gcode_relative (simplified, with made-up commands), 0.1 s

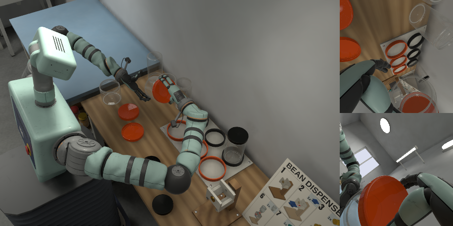R 508 -64 271, 3 86 -50, -4 50 86, 81, tips 13 -19 99, 18 93 101, 4 93 104. L 483 55 216, 46 -81 37, 0 42 91, 81, tips 13 27 93, 18 -106 93, 4 -106 94. Base. Camera 7 -872 1173, 37 57 -74, 84 -54 0

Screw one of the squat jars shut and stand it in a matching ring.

T2 G91 G1 X4.9 Y1.9 Z-4.0 A0.2 B-5.8 C-3.2 S80.6
